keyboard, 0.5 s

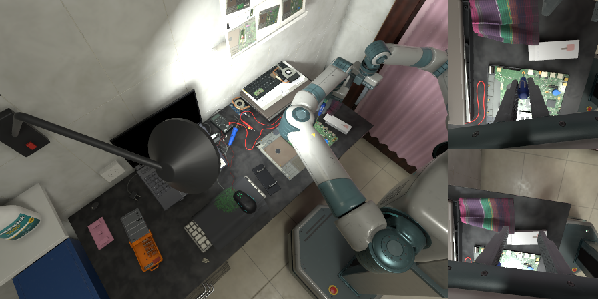R 545 984 786, 0 100 0, 64 0 -77, 60. L 408 1016 743, 0 100 0, 81 0 -59, 19. Base. Camera 1131, -5 88 47, 100 5 0

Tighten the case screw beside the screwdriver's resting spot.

L> a2 q61 x19
